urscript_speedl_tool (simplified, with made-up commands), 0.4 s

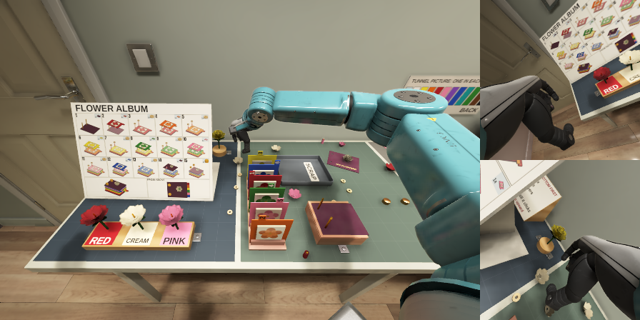R -2 368 515, -1 100 2, -42 -2 91, 38, tips 15 10 114, 15 84 115, 6 44 74. L -466 257 108, 0 100 0, 26 0 -97, 38, tips 15 -11 114, 15 -83 115, 6 -43 74. Base. Head -28 40. Camera 459, 0 64 77, 100 0 0

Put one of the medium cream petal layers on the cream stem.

right: speedl(in_tool([-0.009, 0.026, 0.096, 0.00, -0.02, 0.04]), a=5)
right: rq_move(153)
right: set_thumb([0.000, 0.000, 0.000])
right: set_index([0.000, 0.000, 0.000])
right: set_middle([0.000, 0.000, 0.000])
left: speedl(in_tool([0.000, 0.000, 0.000, 0.00, 0.00, 0.00]), a=5)
left: rq_move(155)
left: set_thumb([0.000, 0.000, 0.000])
left: set_index([0.000, 0.000, 0.000])
left: set_middle([0.000, 0.000, 0.000])
set_base([0.000, 0.000, 0.000])
set_head([0.00, 0.00])
